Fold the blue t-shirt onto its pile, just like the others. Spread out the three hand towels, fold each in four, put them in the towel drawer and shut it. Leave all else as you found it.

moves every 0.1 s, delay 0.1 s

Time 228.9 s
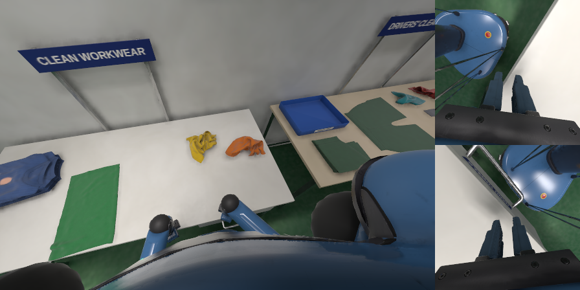C555 R512716289500600500468500405021e568645234 L445716270500600500449500586020e440640191 E488555

B499492500
B499496500
hold
hold
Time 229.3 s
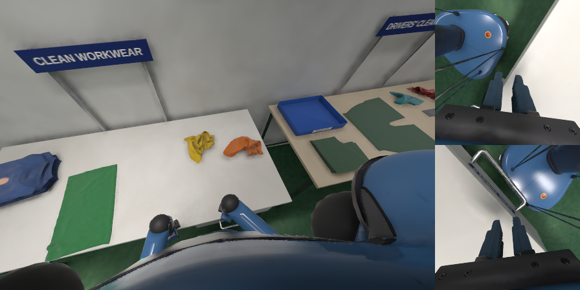C555 R512716289500600500468500405021e569645234 L445716270500600500449500586020e441640192 E488555

hold
hold
hold
hold
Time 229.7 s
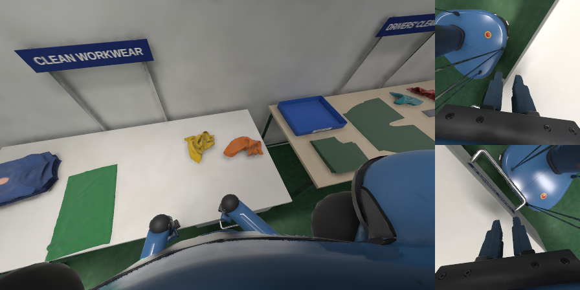C555 R512716289500600500468501405021e570645234 L445716270500600500449500586020e442640192 E488555

hold
hold
R498498503501504501500 L499498502501496499503
R496497507501509502504 L497496505503492499504
